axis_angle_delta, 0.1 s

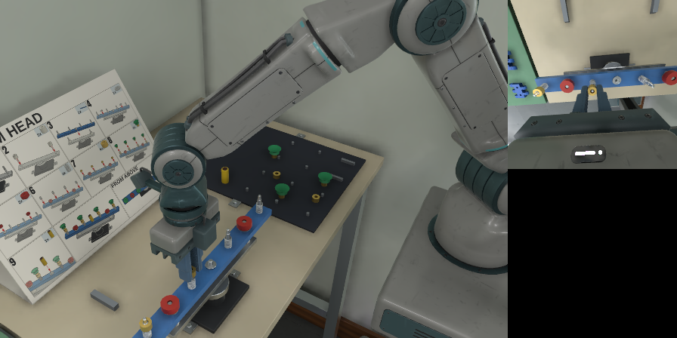R 443 355 136, -1 0 -100, -1 -100 0, 16. Base. Camera 97 761 738, 40 -69 -60, -86 -51 2

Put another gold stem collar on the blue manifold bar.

position: 0.0 0.0 -0.6; gripper: 0.0
base: 0.0 0.0 0.0
